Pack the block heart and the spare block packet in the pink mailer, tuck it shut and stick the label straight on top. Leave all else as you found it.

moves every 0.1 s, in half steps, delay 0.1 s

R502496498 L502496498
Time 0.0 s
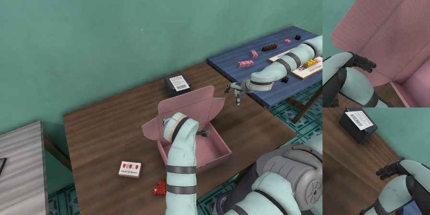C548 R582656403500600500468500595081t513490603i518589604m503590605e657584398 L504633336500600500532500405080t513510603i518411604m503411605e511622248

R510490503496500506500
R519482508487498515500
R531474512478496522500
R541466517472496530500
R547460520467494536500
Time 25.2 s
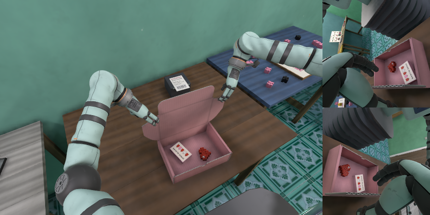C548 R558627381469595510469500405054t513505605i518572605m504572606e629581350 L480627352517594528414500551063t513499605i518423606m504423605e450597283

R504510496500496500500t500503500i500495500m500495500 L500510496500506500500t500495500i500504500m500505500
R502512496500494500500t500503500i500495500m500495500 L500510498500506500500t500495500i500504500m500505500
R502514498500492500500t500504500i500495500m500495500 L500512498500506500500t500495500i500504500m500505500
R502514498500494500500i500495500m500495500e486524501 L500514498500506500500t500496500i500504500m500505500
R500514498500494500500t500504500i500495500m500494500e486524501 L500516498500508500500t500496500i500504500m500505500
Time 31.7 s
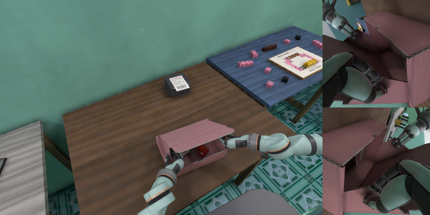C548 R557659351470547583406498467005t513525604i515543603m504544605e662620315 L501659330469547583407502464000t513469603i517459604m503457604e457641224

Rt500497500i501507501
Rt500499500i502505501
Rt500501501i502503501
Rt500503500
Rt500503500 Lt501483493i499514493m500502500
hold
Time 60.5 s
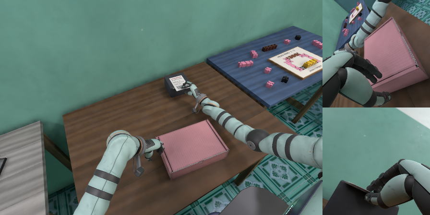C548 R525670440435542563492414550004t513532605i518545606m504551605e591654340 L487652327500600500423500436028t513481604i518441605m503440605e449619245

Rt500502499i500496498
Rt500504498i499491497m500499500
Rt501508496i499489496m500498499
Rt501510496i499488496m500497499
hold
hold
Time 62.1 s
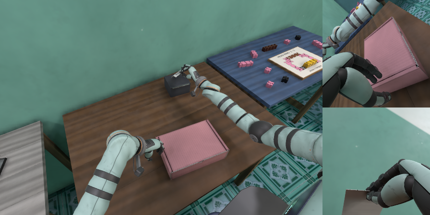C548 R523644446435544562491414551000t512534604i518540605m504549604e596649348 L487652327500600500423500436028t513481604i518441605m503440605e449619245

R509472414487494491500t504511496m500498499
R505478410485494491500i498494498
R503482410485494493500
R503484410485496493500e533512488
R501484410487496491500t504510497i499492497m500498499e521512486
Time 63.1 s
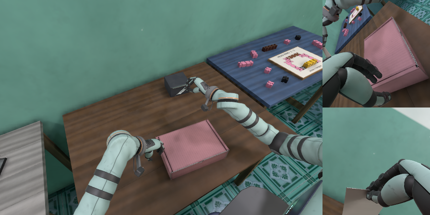C548 R524634398441567545477433570000t512535604i518541605m504549604e614661338 L487652327500600500423500436028t513481604i518441605m503440605e449619245

R502504402498510502500
R503506402500512504500e489530437
R505508402502510506500e508520452
R505512404503508508500e517516461
R505516408501506512500e517516457
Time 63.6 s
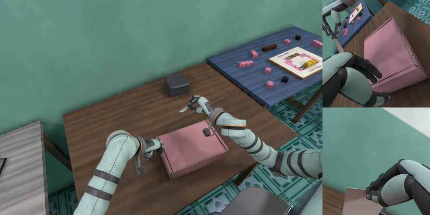C548 R525636371444567549485433573000t512535604i518541605m504549604e610670321 L487652327500600500423501436028t513481604i518441605m503440605e449619245

R505518414501506512500e519512465
R503514432501504510500e514508475
R502510454501502508500e508508477
R502504476t504508497i498493497m500497499e501504482
R501500492t504506498i499494498m500498499e498500494
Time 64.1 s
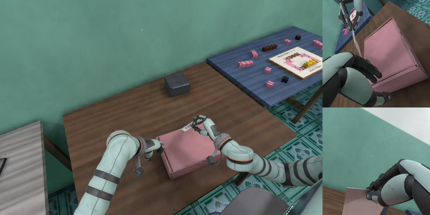C548 R526640351440560553495431573000t512535604i518541605m504549604e615673312 L487652327500600500423501436028t513481604i518441605m503440605e449619245

hold
hold
hold
hold
hold
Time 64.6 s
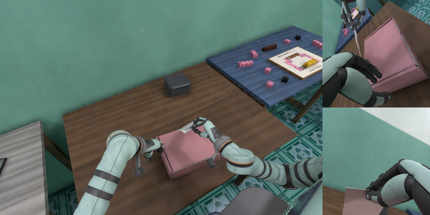C548 R526641350440560553495431573000t513534604i519541605m504548604e615674311 L487652327500600500423501436028t513481604i518441605m503440605e449619245

hold
R504500500
hold
hold
hold
R500502500491506507500e490500497
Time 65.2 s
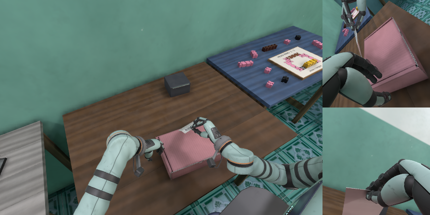C548 R526641350440560553495431573000t513534604i519541605m504548604e615674311 L487652327500600500423501436028t513481604i518441605m503440605e449619245

R500506500485514513500e483502493
R502508500483516515500
R502510500483516515500 L506498500
R502520496487512511500 L521500516500504500500
R505530490e513502487 L537504535500508500500
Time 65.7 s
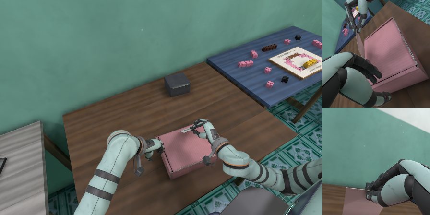C548 R525644350439560552512442581000t513534604i519541605m504548604e611674306 L487653328500600500423501436028t513481604i518441605m503440605e449619245

R510534481502502504500e531502492 L556508554500512500500
R514536473504500504500 L573510568500514502500
R514538471506500502500 L579512572500516502500
R512538473506500500500 L581512572502518500500
R510536477504500500500 L579512574502518500500
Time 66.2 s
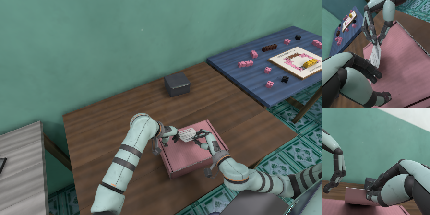C548 R528655344438557554515441579000t513534604i519541605m504548604e619675301 L504656345500600499415500447028t513481604i518441605m503440605e459621264

R508536479504500502500 L575514570502516500500
R505534482506498502500e522498500 L564522555502512500500
R505530484e518498503 L549530536502508500500
R505516490502500500500e508500501 L527532514502504500500
Re502500500 L510530499
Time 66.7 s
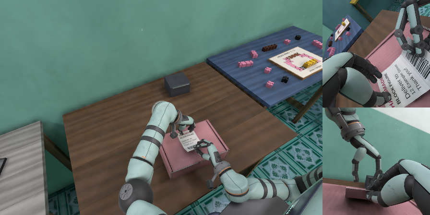C548 R530664340437554556515438577000t513534604i519541605m504549604e625675299 L521663360500600499409500458028t513481604i518441605m503440605e477622283

R500498496 L503528490
L503526490
L502516494
hold
hold
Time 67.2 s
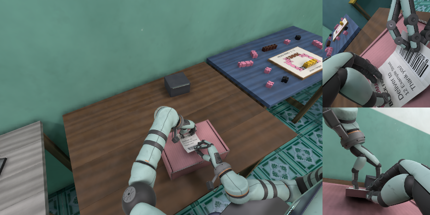C548 R530664339437554556515438577000t513534604i519541605m504549604e626675299 L522668359500600500409500458028t511482604i518441605m503441605e479625282

hold
hold
R498496500 Lt502499500
hold
Lt503498501i500499501
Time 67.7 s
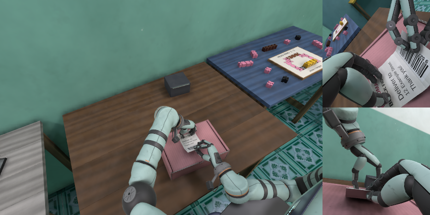C548 R530664339437554556515438577000t512534604i519541605m504549604e625675299 L522668359500600500409500458028t511482604i518441605m503441605e479625282

Lm501499502
Lt502496500i500501500m500500501
Rt505508497m500498499 Lt502492498i500504499m500502499
Rt502504499i499497499m500499500 Lt501494498i500503499
Rt499500500i500501500m500500501 Lt501495499i500501500m500501500
R500498498t500499500m500501500 Lt501497500i500499500
R500496496t501498500i500502501m500502500
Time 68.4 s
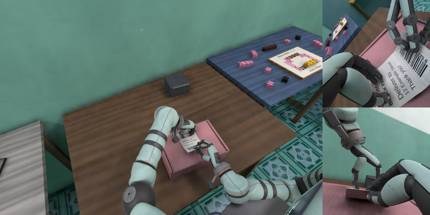C548 R529664339437554556515438577000t512534604i518541605m504549604e625675299 L522668359500600500409500458024t512480604i518444605m503442604e479625282

R502496494t501498500i500503501m500503500 Lm500499501
R503496492t501497500i500504501m500503500 Lt501499501i500498501m500498501
R503494490t502490500i500512500m500509500
R505492488t502486500i500515500m500509501
R505490484t503486500i499509499m500506501 L500510496t500501500i500498500
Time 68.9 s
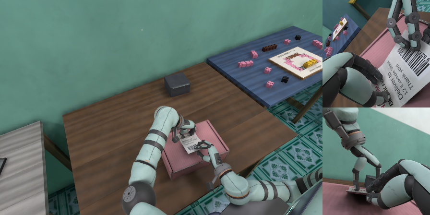C548 R530664338437554556515438577006t511531604i518545606m504554604e626675298 L522668359500600500409500458024t513480604i518443605m504442605e479625282

R505490484t503488500i500507500m500501501 Lt498500500
R505492482i500503500m500498500
R505492482i500502500m500497500
R505492486t502496500 Lt498502500
Rt500504501
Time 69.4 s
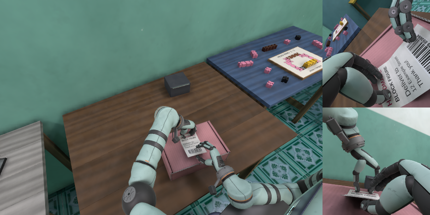C548 R531662335437554556515438577028t514516604i518557606m504558605e626675296 L522668359500600500409500458023t514478604i518442605m504442605e479625282

Rt499506501
Rt499506500
Rt499504500
R508496503 L498502498
R522492506 L500492496
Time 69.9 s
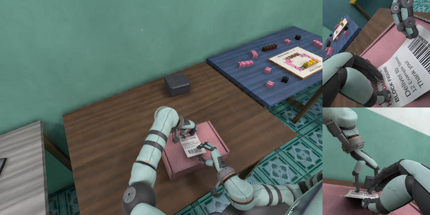C548 R531662334437554556515438577023t513521605i518557606m504557605e626675295 L522668359500600500409500458023t514478604i518442605m503442604e479626282

R535488511e533494511 L505482484
R543486515e539492515 L513478465i500499500
R547484518e545488515 L515488455t499501500
R541486517 L511498465
R521492510 L505502482
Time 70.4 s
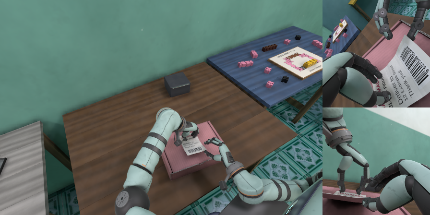C548 R541660338437554556515438577022t513522605i518557606m504557605e636673298 L524666353500600500409500458027t513480604i518441605m503441605e474626278

hold
hold
hold
hold
R512492501 L503500490
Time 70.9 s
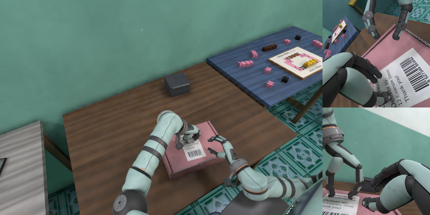C548 R543659340437554556515438577022t513522605i518557606m504557605e638672299 L525666351500600500409500458027t513481604i518441605m503441605e473627277

R523488510 L503502484
R534488527 L503510488
R541488545 L502516496
R542490553e541478535
R540490555e541474537
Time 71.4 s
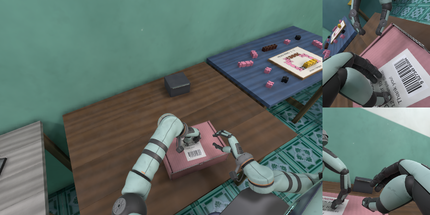C548 R550657346437554556515438577022t513522605i518557606m504557605e646669302 L525669349500600500409500458027t513481604i518441605m504441605e473628276

R540490557e540472533 L500492498m500498501
R538490555e540470529 L501482492
R534490549e536470527 L508478475
R533490545e530472524 L515480455
R529492538e527474520 L516496453
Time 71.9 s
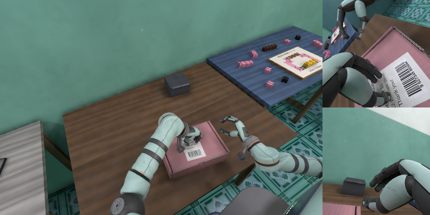C548 R560655362437554556515438577022t513522605i518557606m504557605e657661311 L526666347500600500409500458028t513481604i518441605m503440606e471627275

R524492532e521478518 L511510463
R518492525e515482513 L506518478
R514494521e511488509 L501520492
Re506494504 L500512498
R502498500
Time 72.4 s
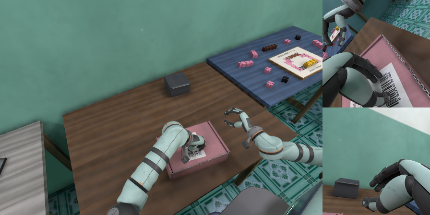C548 R567654371437554556515438577022t513522605i518557606m504557605e663655315 L529669340500600500409500458028t513481604i518441605m504440605e468630270

R500498498
hold
Lm500500501
Lt500499501
R498498496
Lm500499501
hold
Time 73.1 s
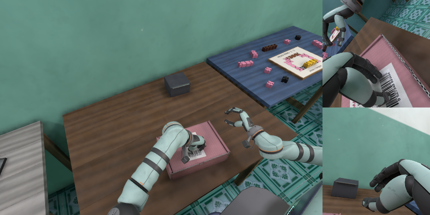C548 R567654371437554556515438577022t513522605i518557606m504557605e663655315 L529669340500600500409500458028t513481605i518441605m503441605e469630270

hold
R500494502t500495500i500505500m500505500 L498478498t500505499i500495500m500494500
R502492504t500489500i500511500m500511500 L488452495t501512499i500489500m500487500
R504492504t500484500i500515500m500515500 L455444487500496500500t500516499i500485500m500484499
R504492504t500482500i500517500m500517500 L420454476500494500500t500518500i500483500m500483500
R502490504t500481500i500518500m500518500 L396468468500492500500t500516500i500482500m500484500
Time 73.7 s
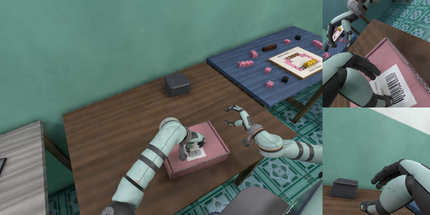C548 R567653372437554556515438577041t513513605i518566606m504566605e664654316 L524661339500600500410500457048t513490604i518431605m503429605e465625269

R502490504t500483499i500517499m500518500 L388480467500490500500t500515499m500486500
R502492504t500488498i500511498 L386484467500490500500
R502494504 L388484469500490500500i500497499
R504494504 L394486472500490500500
R504494504 L402486472498492502500
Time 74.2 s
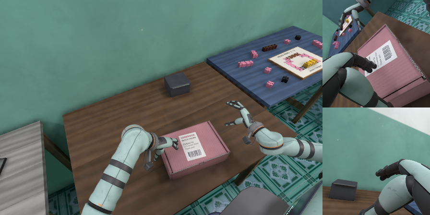C548 R568652374437554556515438577081t513490604i518587605m503589606e664653317 L494655330500600501414501449080t513510603i518412605m503410605e452620252

R504492504 L423488478498494502500
L449492484500496500500
R502496500 L477496492
L494496498
hold
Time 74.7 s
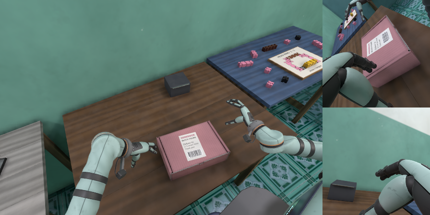C548 R568651375437554556515438577081t513489603i518586605m503589606e665653318 L476653325501600500417501444080t513511603i518412605m503410605e448617243

hold
hold
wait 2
L502496496
hold
hold
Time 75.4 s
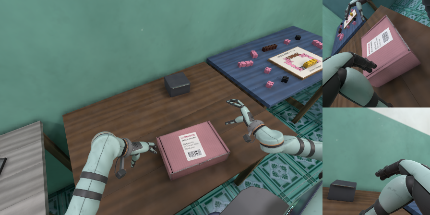C548 R568651375437554556515438577081t513489603i518586605m503589606e665653318 L476653325500600500417500444080t513511603i518412605m503410605e448617243

hold
hold
hold
hold
hold
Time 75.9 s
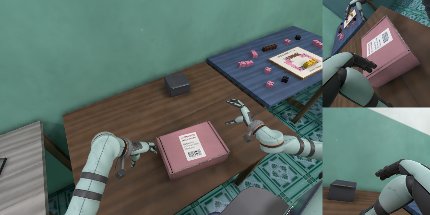C548 R568651375437554556515438577081t513489603i518586605m503589606e665653318 L476653325500600500417500444080t513511603i518412605m503410605e448617243

hold
hold
hold
hold
hold
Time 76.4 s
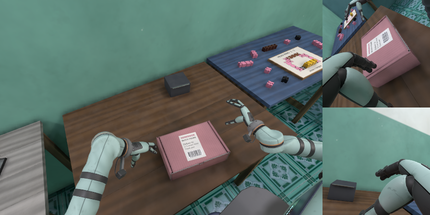C548 R568651375437554556515438577081t513489603i518586605m503589606e665653318 L476653325500600500417500444080t513511603i518412605m503410605e448617243

done
